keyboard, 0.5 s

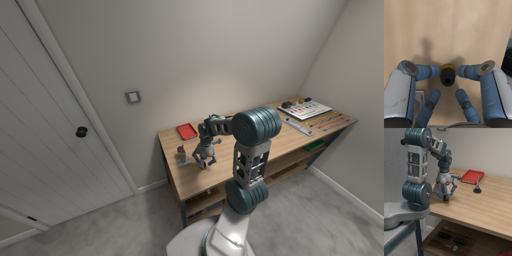R 73 652 485, 0 100 0, -33 0 -94, 49, tips 0 -34 157, 34 0 157, 0 34 157, -34 0 157. Base. Camera 1572, 0 62 78, 100 0 0

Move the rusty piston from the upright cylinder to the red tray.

> a11 r106 w3 q4 x14 thumb 0 9 0 index -6 0 0 middle 0 -7 0 ring 6 0 0
